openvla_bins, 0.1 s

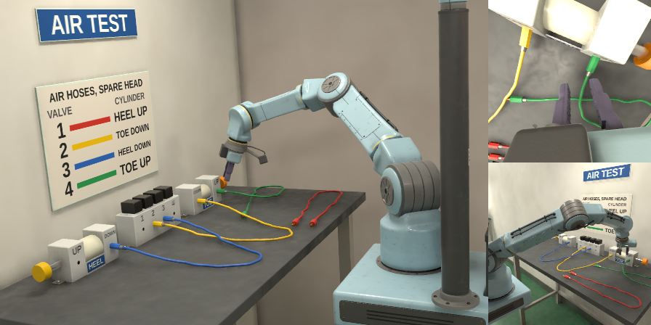R -52 44 1974, -27 93 23, -12 -27 95, 27. Base. Camera 1346, -7 -98 -20

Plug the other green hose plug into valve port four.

131 128 123 126 114 124 94 128 128 128
